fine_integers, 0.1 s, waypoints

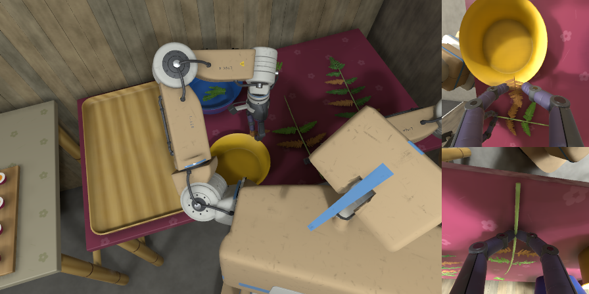R 342 14 17, 34 24 -91, -57 82 0, 0, tips 0 -8 145, 0 8 146. L 330 216 133, -16 -1 -99, 82 55 -14, 20, tips 0 19 146, 0 -18 147. Base. Camera -167 151 949, 45 17 -88, 25 -97 -6
34232,1432,1747,-8197,25969,1831,0,0,-801,14539,0,756,14622,33049,21631,13300,-14151,-26447,1258,1995,0,1856,14573,0,-1799,14672,0,0,0

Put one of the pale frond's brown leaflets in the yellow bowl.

34271,1408,1725,-8195,25972,1827,0,0,423,13965,0,-1131,13633,27441,25498,9846,-14115,-26207,1311,560,0,1172,14352,0,-689,14276,-10,-9,-2
